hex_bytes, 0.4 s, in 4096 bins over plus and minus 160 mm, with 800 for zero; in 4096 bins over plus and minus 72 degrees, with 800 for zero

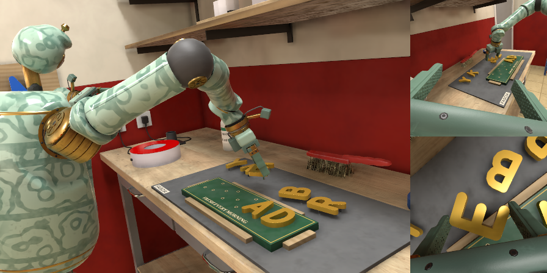R 121 323 929, 39 92 3, 7 1 -100, 91. L -386 112 1251, 91 7 -42, -41 37 -83, 110. Base. Camera 420, -3 23 97, 99 12 0

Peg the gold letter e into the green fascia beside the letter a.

58CAAD7966E6803A8E445800800800800800800000800800800
